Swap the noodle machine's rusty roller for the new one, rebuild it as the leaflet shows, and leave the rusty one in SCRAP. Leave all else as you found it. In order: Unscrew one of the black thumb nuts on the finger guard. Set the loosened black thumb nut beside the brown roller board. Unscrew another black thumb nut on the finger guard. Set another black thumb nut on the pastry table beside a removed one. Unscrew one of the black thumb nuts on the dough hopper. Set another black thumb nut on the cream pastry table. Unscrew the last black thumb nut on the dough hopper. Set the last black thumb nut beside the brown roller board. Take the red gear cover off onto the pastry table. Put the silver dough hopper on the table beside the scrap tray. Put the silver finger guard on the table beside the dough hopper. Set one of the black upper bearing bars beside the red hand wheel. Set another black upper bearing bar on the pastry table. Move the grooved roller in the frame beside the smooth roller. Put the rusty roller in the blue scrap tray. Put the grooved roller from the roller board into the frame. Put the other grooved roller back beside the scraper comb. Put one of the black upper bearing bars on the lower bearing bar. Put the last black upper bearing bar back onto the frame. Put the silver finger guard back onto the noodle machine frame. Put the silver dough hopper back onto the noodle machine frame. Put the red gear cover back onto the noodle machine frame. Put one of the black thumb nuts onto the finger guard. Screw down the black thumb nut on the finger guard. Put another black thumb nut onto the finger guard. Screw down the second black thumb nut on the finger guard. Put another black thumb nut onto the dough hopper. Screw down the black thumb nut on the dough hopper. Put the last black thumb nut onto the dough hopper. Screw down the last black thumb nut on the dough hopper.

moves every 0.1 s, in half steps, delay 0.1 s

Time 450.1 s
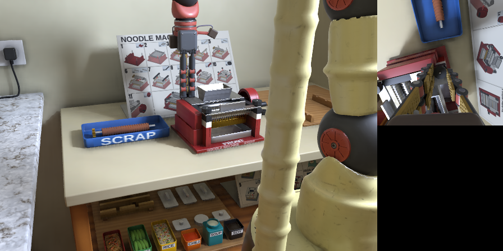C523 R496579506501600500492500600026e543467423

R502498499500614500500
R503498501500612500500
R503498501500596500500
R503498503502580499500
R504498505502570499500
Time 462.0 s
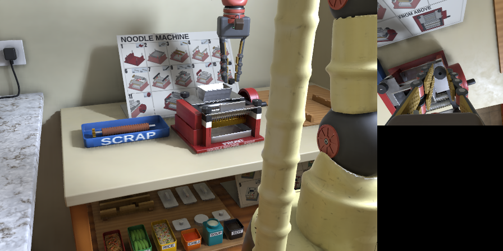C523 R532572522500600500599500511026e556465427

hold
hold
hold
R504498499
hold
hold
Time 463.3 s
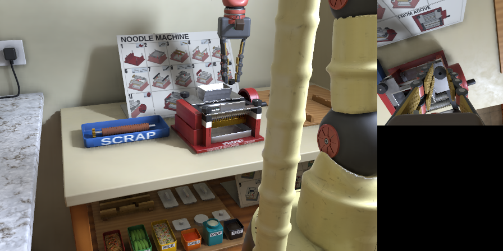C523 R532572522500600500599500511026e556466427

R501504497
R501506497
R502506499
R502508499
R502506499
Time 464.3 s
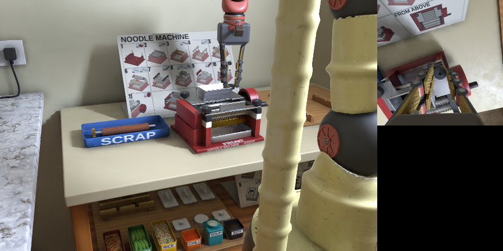C523 R532577522500600500599500511026e556467428

hold
R502500499502542499500
R502500499501584497500
R502500499501610497500
R502500499499612498500
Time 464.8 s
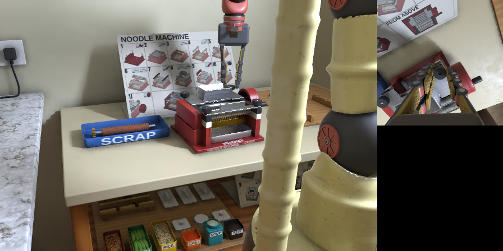C523 R532577522500600500597500475026e556467428

R502500499500614500500
R502500499500614500500
R502500499501614497500
R502500499501612497500
R502500499499612498500
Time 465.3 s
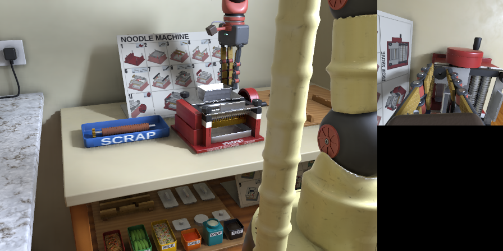C523 R532577522500600500543500410026e556467428

R504500499500614500500
R504500499500614500500
R504500499499614498515
R504500499499612498508
R503500497499606498500
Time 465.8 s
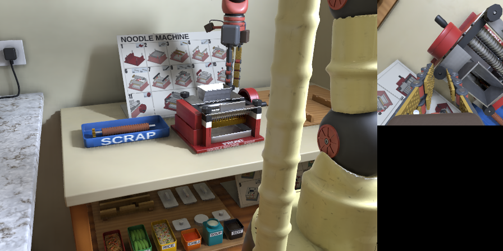C523 R532577522500600500442500418026e556467429

R503500497500570500500
R502498499500524500500
R502494499502462499500
R501494497502416499500
R501496497501392502500
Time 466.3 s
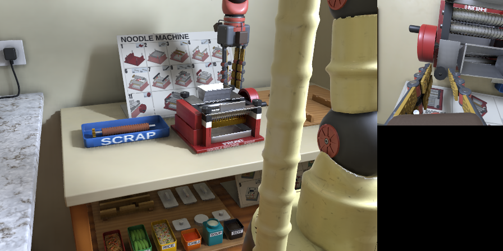C523 R532577522500600500420500440034e556467428

R501498497499390503500
R502498499498390501500
R502496499500388500500
R502496499501388502500
R501496497501388502500
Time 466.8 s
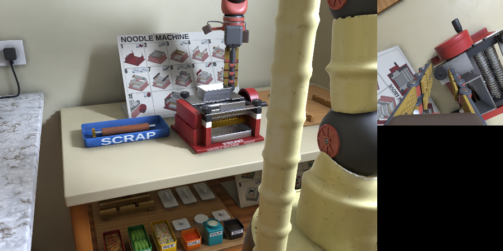C523 R532577522501600500512500401034e556467428

R501496497501388502500
R501496497501388502500
R502498499501388502500
R502498499500390500487
R502498499500390500500
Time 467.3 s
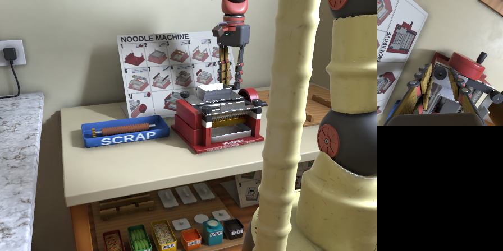C523 R532577522500600500584500445034e556467428

R501496497500396500500
R501496497500430500500
R501496497500478500500
R502496499500538500500
R502496499500584500500
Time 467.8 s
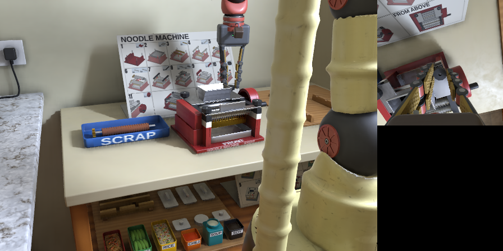C523 R532577522501600500599499510026e556467428

R501496497500608500500
R501496497500612500500
R501496497500612500500
R499496498499612498500
R500496500499612498500
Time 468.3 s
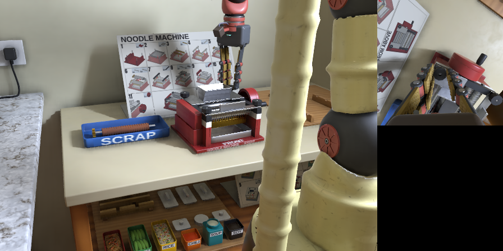C523 R532577522500600500567500425026e556467428

R500496500499610498500
R500498500500610500500
R500498500499612498500
R500498500499612498500
R500498500501612497514
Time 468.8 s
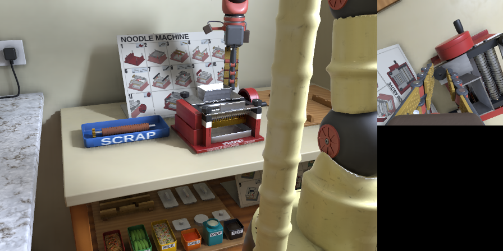C523 R532577522500600499477499403026e556467429

R500498500502612499508
R500498500502604499500
R500498500500568500500
R502496499500522500500
R504496499500462500500
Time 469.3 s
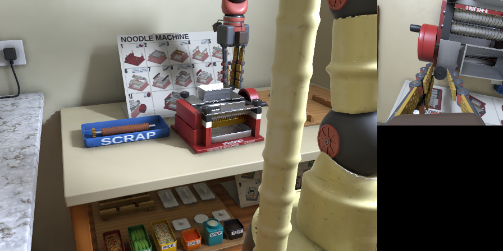C523 R532577522500600499416500446032e556467429

R503496497503418501500
R501496497501394502500
R501496497501388502500
R502498499500388500500
R502498499501388502500
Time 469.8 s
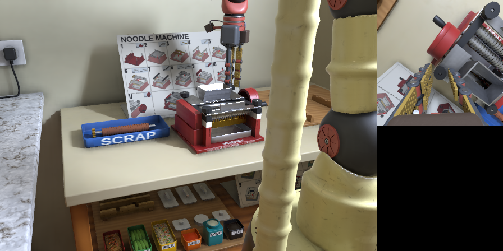C523 R532577522500600500464500407034e556467428

R501496497501388502500
R501496497501388502500
R503498497500388500500
R502498499498388501500
R502498499498390501500
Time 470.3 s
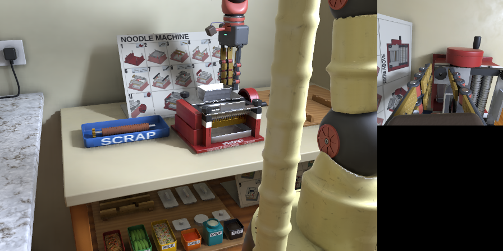C523 R532577522500600500557500418034e556467428

R502496499501390502487
R501496497501388502500
R501496497501394502500
R501498497500432500500
R502498499500472500500
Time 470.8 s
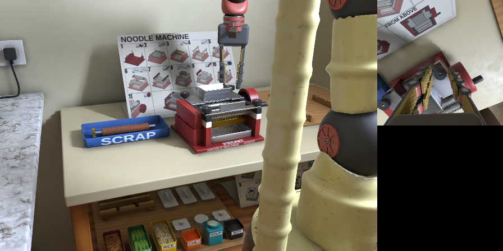C523 R532577522500600500600500499034e556467428

hold
hold
hold
hold
hold
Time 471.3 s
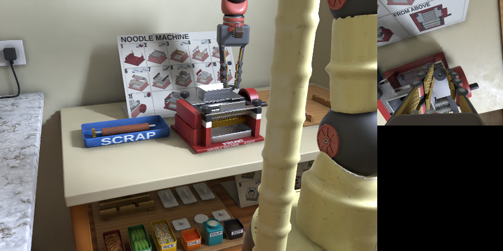C523 R532577522500600500599500511026e556467428

R501496497500542500500
R501496497500586500500
R501496497500610500500
R501496497500612500500
R501496497499612498500
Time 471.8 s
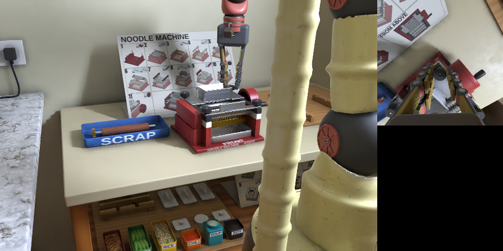C523 R532577522500600500590500457026e556467428

R499496498499612498500
R499496498499612498500
R499496498501612497500
R499496498501612497500
R499496498499610498500
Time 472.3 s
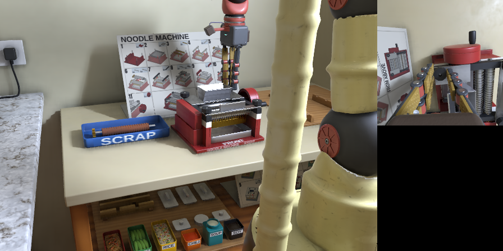C523 R533577522500600500525500403026e556467428

R500496500500612500500
R500496500500612500515
R500496500502612499508
R500496500502604499500
R500496500500568500500
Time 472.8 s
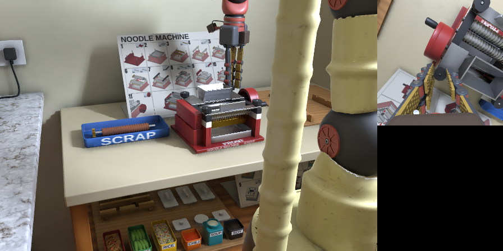C523 R533578522500600499434500425026e556467428

R500496500500522500500
R502498499500462500500
R501496497500418500500
R501496497501392502500
R502496499501388502500
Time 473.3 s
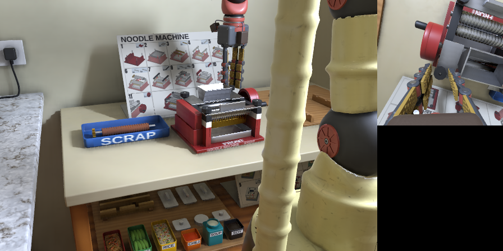C523 R532578522500600499432500427034e556467429

R504498499501388502500
R504498499500388500500
R501498497501388502500
R501496497501390502500
R501496497501390502500
